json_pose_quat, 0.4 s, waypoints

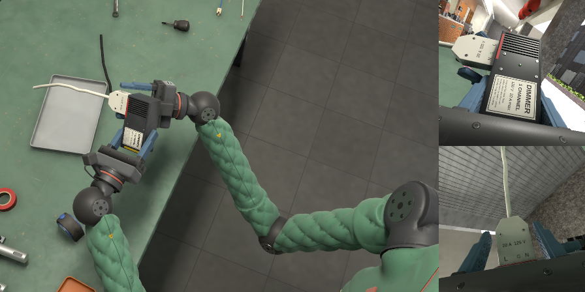R 806 -356 287, 88 37 30, -4 69 -72, 65. L 743 -295 275, -21 -97 11, -93 24 28, 65. Camera 512 276 1389, 3 -47 -88, -96 -25 9
{"right": {"position": [0.806, -0.356, 0.287], "rotation": [0.785, -0.347, 0.478, -0.184], "gripper": 0.065}, "left": {"position": [0.743, -0.295, 0.275], "rotation": [0.642, 0.488, -0.453, 0.379], "gripper": 0.065}}

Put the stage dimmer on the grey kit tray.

{"right": {"position": [0.776, -0.378, 0.271], "rotation": [0.789, -0.341, 0.478, -0.183], "gripper": 0.074}, "left": {"position": [0.753, -0.298, 0.272], "rotation": [0.630, 0.494, -0.462, 0.381], "gripper": 0.055}}
